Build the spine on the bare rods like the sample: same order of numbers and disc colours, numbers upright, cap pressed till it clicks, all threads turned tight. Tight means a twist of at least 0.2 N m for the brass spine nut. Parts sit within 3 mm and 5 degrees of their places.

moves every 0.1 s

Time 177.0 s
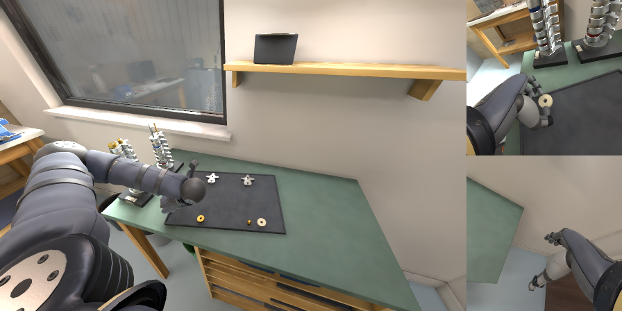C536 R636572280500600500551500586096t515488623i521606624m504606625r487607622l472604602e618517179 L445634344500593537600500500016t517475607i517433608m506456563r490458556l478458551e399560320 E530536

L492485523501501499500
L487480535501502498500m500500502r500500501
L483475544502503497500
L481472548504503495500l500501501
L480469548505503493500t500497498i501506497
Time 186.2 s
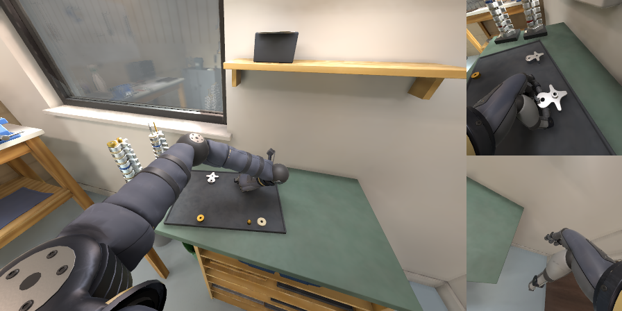C536 R636572280500600500551500586096t515488623i521606624m504606625r487607622l472604602e618517178 L516640376503589545600500492020t516478606i517429606m507457571r490460563l479461557e470565338 E530536

Lt501493498i501506498m500500497r500500497
Lt501492498i501508498m500500497r500500497l501499498
Lt501490498i502511497m500500497r500500497l500500498
Lt501489497m500500497r500500497l500500498
Lt501488496m500500497l500500498
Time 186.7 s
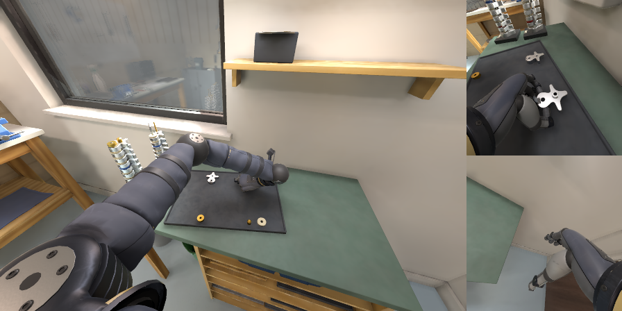C536 R636572280500600500551500586096t515488623i521606624m504606625r487607622l472604602e618517178 L516640376503589545600500492019t517477607i518430607m507457566r490460559l479460554e470565338 E530536

Li501511496m500500497r500499497l500499498
Lm500499498l500499498
hold
Lm500499499r499499499l500499499
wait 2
L500489500r500498499
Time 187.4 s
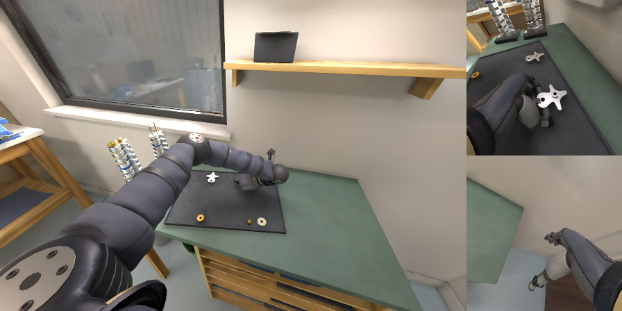C536 R636572280500600500551500586096t515488623i521606624m504606625r487607622l472604602e618517178 L516640376503589545600500492020t517477606i517429607m507455563r490458556l478458551e470565338 E530536

L500478500
L498475501
L494478502501501500500
L485474506501502500500
L476469509501503499500
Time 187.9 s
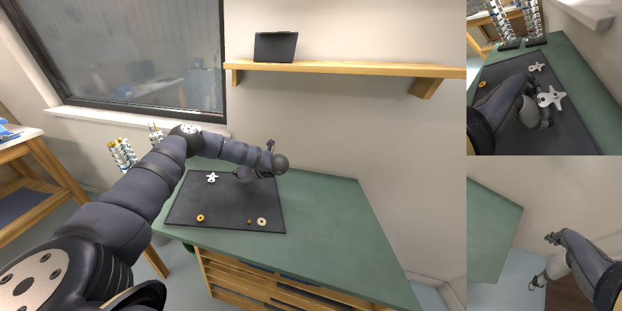C536 R636572280500600500551500586096t515488623i521606624m504606625r487607622l472604602e618517178 L512627378504589546600500491020t517477606i517429607m507455563r490457556l478458551e464558340 E530536

L466462513501504498500
L459457515501505498500
L454455515501505499500
L452456515501504500500
L451458515502504501500
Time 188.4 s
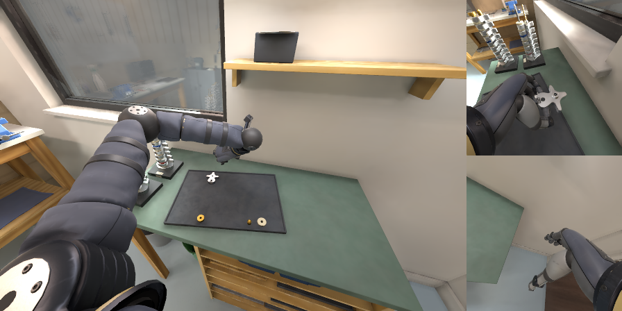C536 R636572280500600500551500586096t515488623i521606624m504606625r487607622l472604602e618517178 L491605385511588547598498482020t517477606i517429607m507455563r490457556l478458551e437545337 E530536

L451460514503504501500
L449462513502503501500
L447463513502502501500
L446464513502502501500
L445467513501502501500
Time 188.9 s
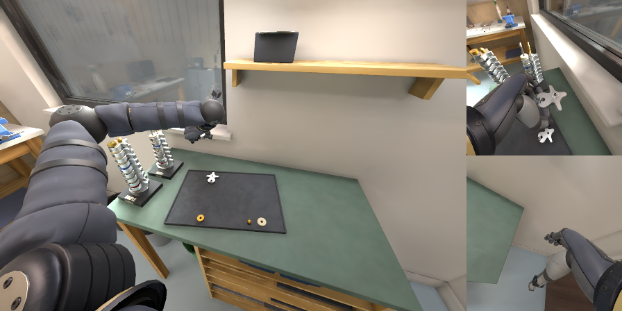C536 R636572280500600500551500586096t515488623i521606624m504606625r487607622l472604602e618517178 L462584393512586549597500476020t517477606i517429607m507455563r490457556l478458551e411542326 E530536

L443470512501501500500e464504475
L441474511501501500500
L439478510
L437484510
L440490509
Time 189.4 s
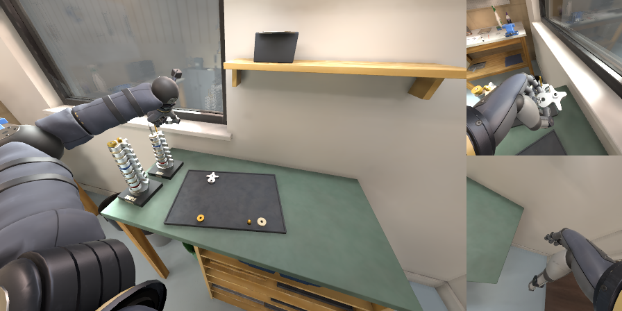C536 R636572280500600500551500586096t515488623i521606624m504606625r487607622l472604602e618517178 L430571399513586549597500474020t517477606i517429607m507455563r490457556l478458551e393548313 E530536

L446494507
L459496504
L473498502
L487499501
L495500501
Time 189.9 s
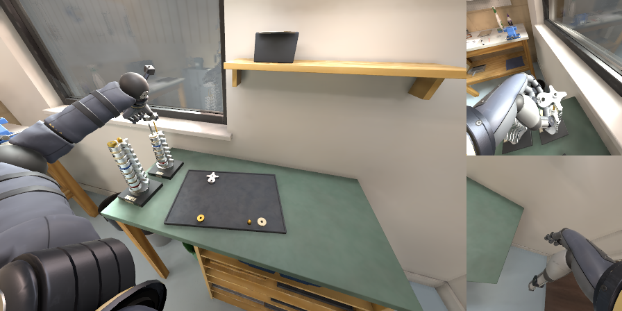C536 R636571280500600500551500586096t515488623i521606624m504606625r487607622l472604602e618517178 L410569401513586549597500474020t517477606i517429607m507455563r490457556l478458551e387555306 E530536

hold
hold
hold
Lt500489497i502512496
hold
hold
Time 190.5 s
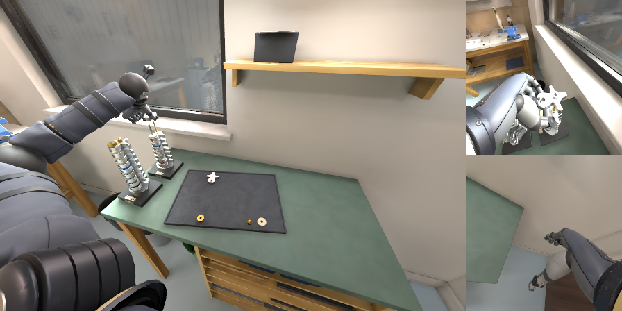C536 R636572280500600500551500586096t515488623i521606624m504606625r487607622l472604602e618517178 L409569401513586550597500474020t516477607i517430607m507455563r490457556l478458551e387555306 E530536

hold
hold
L501499499
hold
hold
hold
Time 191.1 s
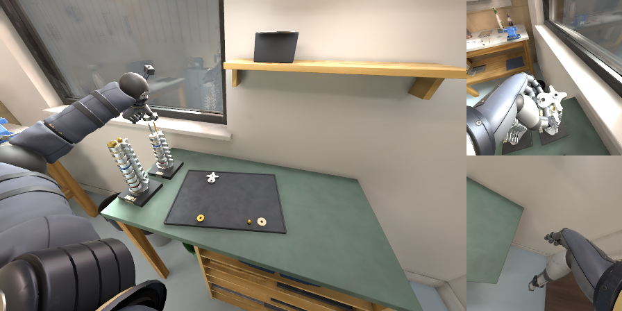C536 R636572280500600500551500586096t515488623i521606624m504606625r487607622l472604602e618517178 L410569401513586550597500474020t516477607i517430607m507455563r490457556l478458551e387555306 E530536

L501504498504498499500
L501509497506496499500
L500510498504496499500
L500508500
L500508500
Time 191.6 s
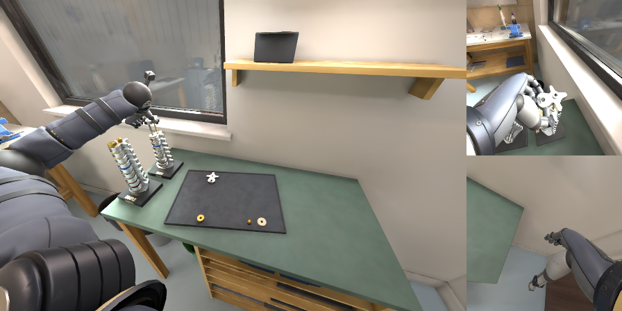C536 R636572280500600500551500586096t515488623i521606624m504606625r487607622l472604602e618517178 L410573401512583555598500479020t516477607i517430607m507455563r490457556l478458551e386557305 E530536

L500508500
hold
L500501499
hold
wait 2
L500507500
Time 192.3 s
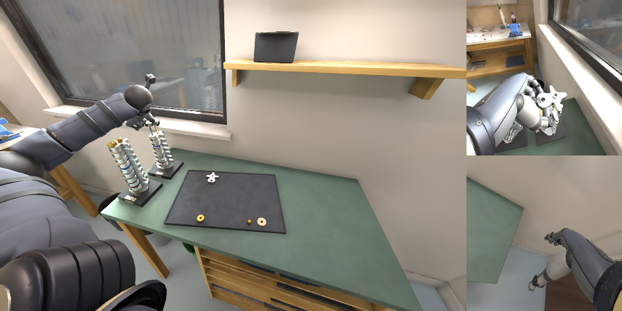C536 R636572280500600500551500586096t515488623i521606624m504606625r487607622l472604602e618517178 L410575401512583555598500479020t516477607i517430607m507455563r490457556l478458551e386557304 E530536

L500514500
L500519500
L500520500
L500517500
L500512499t501491497i502509496
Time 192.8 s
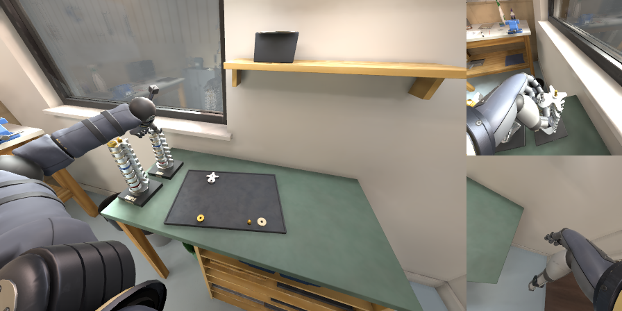C536 R636572280500600500551500586096t515488623i521606624m504606625r487607622l472604602e618517178 L410584401512583555598500479020t516477607i517430607m507455563r490457556l478458551e385559303 E530536

L500507499t500497499i500503499
L500503500t500501500i500499500
Lt500502500i500498500
Lt500504500i500497500
Lt498504500i499496500
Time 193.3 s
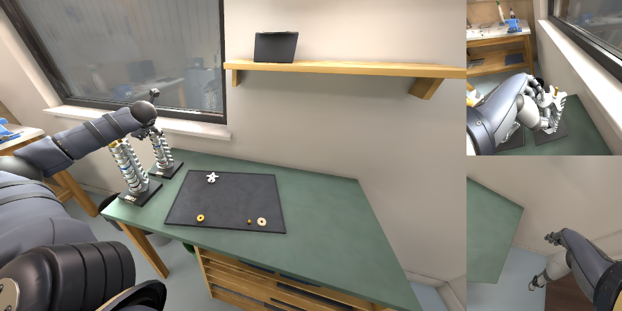C536 R636572280500600500551500586096t515488623i521606624m504606625r487607622l472604602e618517178 L410586401512583555598500479023t516480607i517427608m507455563r490457556l478458551e385559303 E530536

Lt499504500i499495500m500501505r500502504l500502504
Lt500503500m500502507l500501503
L500497499m500501507r500502506l501502506
L500488499m500500506l501501504
L501479498500501500500r500500504l501501504
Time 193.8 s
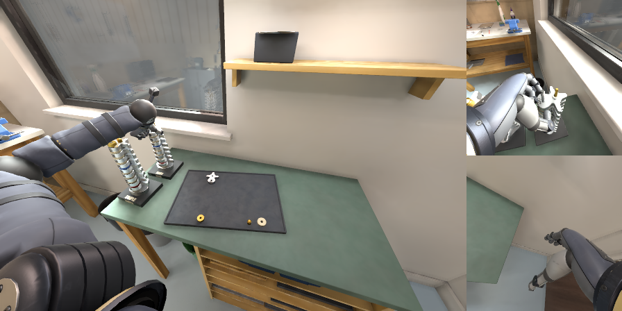C536 R636572280500600500551500586096t515488623i521606624m504606625r487607622l472604602e618517178 L410584401512583555598500479029t516484607i516422608m507457571r490459562l479461557e385559303 E530536

L503472495500502500500r500500502
L506469492500503500500t501497500i501504500m500500501r500501503l500500502
L511472490500505500500t500497500i500503500l500500501
L519479488499508501500t500499500i500501500
L532484484498513501500t500499500i500502500
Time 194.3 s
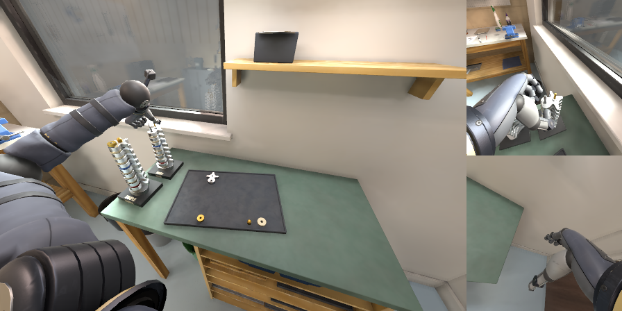C536 R636572280500600500551500586096t515488623i521606624m504606625r487607622l472604602e618517178 L415570396516583554596501471026t516481607i516425608m507457574r490460566l478461560e385558303 E530536

L543488481498518501500t501495499i501506499m500500498r500499498l500499498
L552491478498521501500t500499500i500501500m500500501r500499500l501500500
L556495476498523501500r500500501
L558500476498524501500l500500501
L557506475497524502500
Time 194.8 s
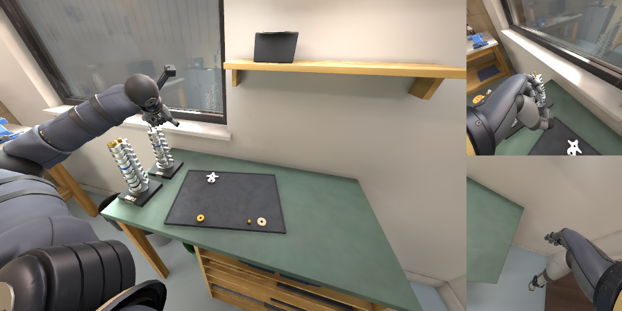C536 R636572280500600500551500586096t515488623i521606624m504606625r487607622l472604602e618517179 L444566384532585541577501436024t516480607i516427607m507457575r490460566l479461560e386556305 E530536

L556512474497524502500
L554518473498525502500e504494503
L551523472498525502500e503494502
L549527471498525502500
L547532471498525502500
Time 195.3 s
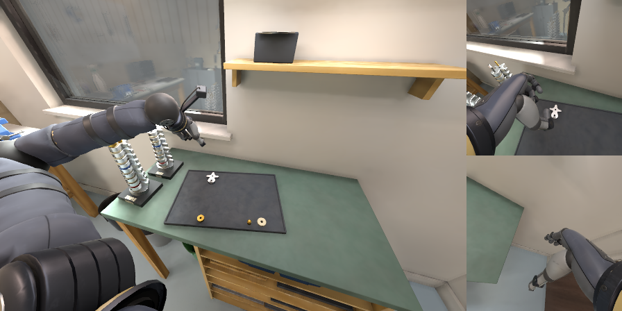C536 R636572280500600500551500586096t515488623i521606624m504606625r487607622l472604602e618517178 L470575370542588522545501411024t516480607i516426608m507457575r490460566l478461560e389553308 E530536

L546535472499525502500
L543537472499524502500
L542539471499524502500
L541540471499523501500e518494517
L541541471500523501500e522492520
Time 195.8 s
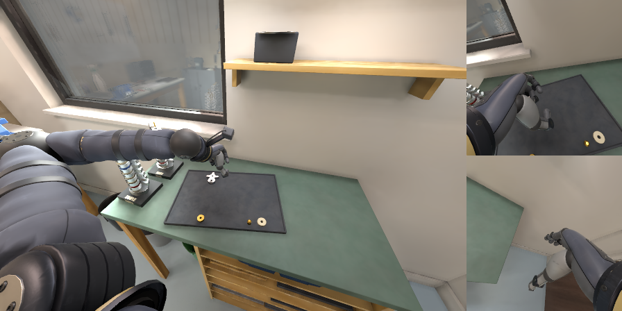C536 R636572280500600500551500586096t515488623i521606624m504606625r487607622l472604602e618517178 L497597351542591499496500400024t516480607i516426608m507457575r490460566l478461560e395550316 E530536

L540541471500523502500e528494524
L539542471500523502500e532499526
L538543471500523501500e537502526
L535542471501522501500e536512524
L531538474501519501500e533521520
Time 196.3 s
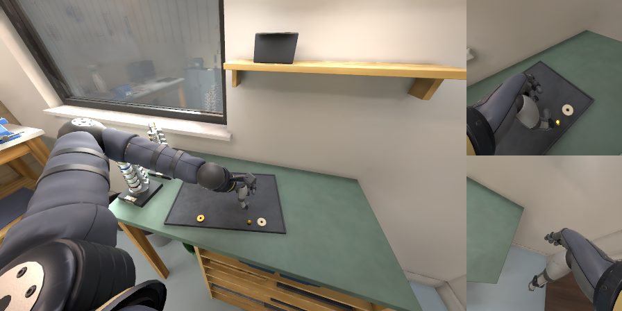C536 R636572280500600500551500586096t515488623i521606624m504606625r487607622l472604602e618517178 L518620334534592482455500411024t516480607i516426608m507457575r490460566l478461560e413551329 E530536

L525532478501515501500e527518516
L517523485501511500500e522512510
L510515491501507500500
L504508495
L502503498500501500500
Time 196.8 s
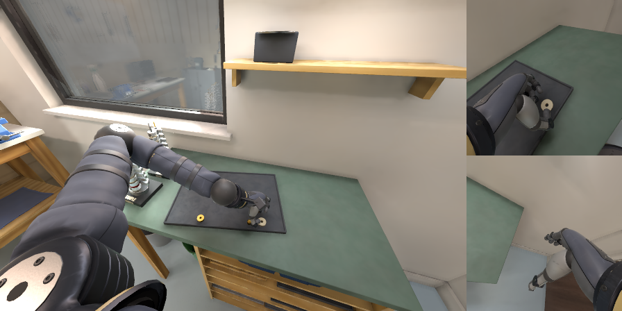C536 R636572280500600500551500586096t515488623i521606624m504606625r487607622l472604602e618517178 L526631326530593477439500421024t516480607i516426608m507457575r490460566l478461560e423557334 E530536

hold
hold
hold
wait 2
L500510501
L501519502
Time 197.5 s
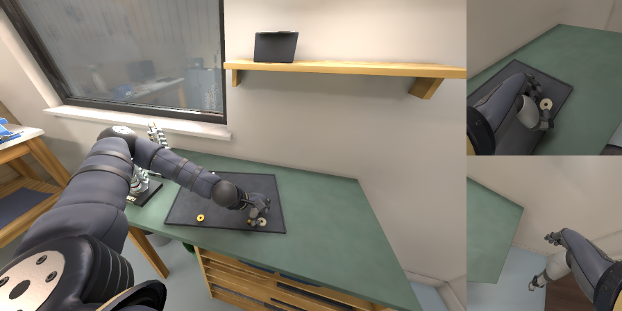C536 R636571280500600500551500586096t515488623i521606624m504606625r487607622l472604602e618517179 L526633326530593477439500421024t516480607i516426608m507457575r490460566l478461560e424558335 E530536

L501519502e502518500
L500515501t501495499i500504500e499517499
L500509500i501510500e498512499
L500504500t501495500i501505500e499504500
L500502500i501505500
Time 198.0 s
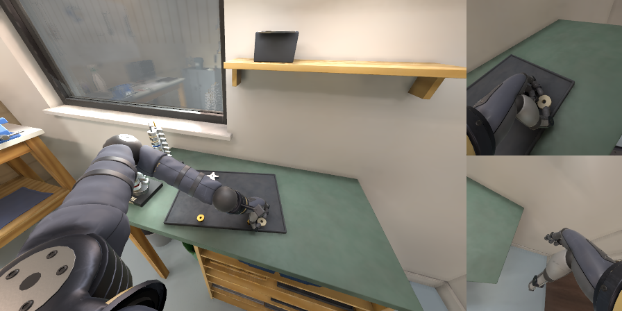C536 R636571280500600500551500586096t515488623i521606624m504606625r487607622l472604602e618517179 L527639327530593477439500421016t517476606i517433608m507457575r490460566l478461560e424564335 E530536

hold
Lt500501500i500501500
Lt500499499i500503499m500500499r500500499l501500499
Lt500496498i501505497m500500497r500500497l501500497
Lt500493498i501507497
Lm500500497r500500497l501500497
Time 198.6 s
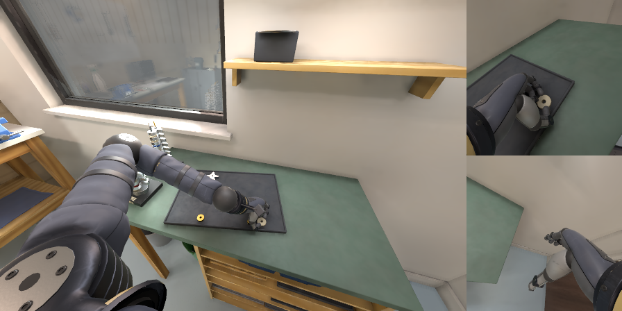C536 R636571280500600500551500586096t515488623i521606624m504606625r487607622l472604602e618517179 L527639327530593477439500421015t517475606i518434608m507457572r490460564l479461557e424564335 E530536

Lt500493498i501509497m500500497r500500497
Lm500500497r500500497l500500498
Lt500493497m500500497r500500497l500500498
L500500500
L500490500m500500497r500499497l500499498
